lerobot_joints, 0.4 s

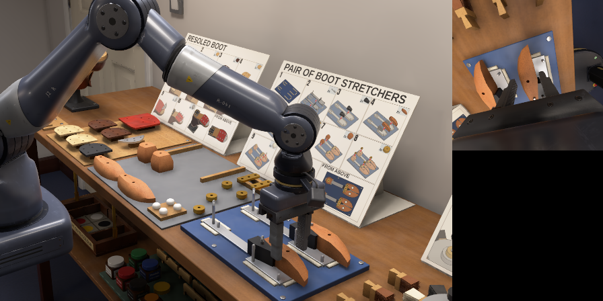R joints 54 55 59 0 66 40, 401 -466 53, 0 0 -100, -100 6 0, 49. Torso joints 456. Base. Camera -248 -1079 577, 59 72 -36, 78 -63 2
{"j1.pos": 53.8, "j2.pos": 54.9, "j3.pos": 58.9, "j4.pos": -0.1, "j5.pos": 66.1, "j6.pos": 39.6, "grip.pos": 45, "t1.pos": 455.9, "forward.pos": 0.0, "left.pos": 0.0, "turn_left.pos": 0.0}

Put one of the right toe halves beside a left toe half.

{"j1.pos": 50.8, "j2.pos": 44.6, "j3.pos": 68.9, "j4.pos": -0.1, "j5.pos": 66.9, "j6.pos": 42.6, "grip.pos": 47, "t1.pos": 455.8, "forward.pos": 0.0, "left.pos": 0.0, "turn_left.pos": 0.0}
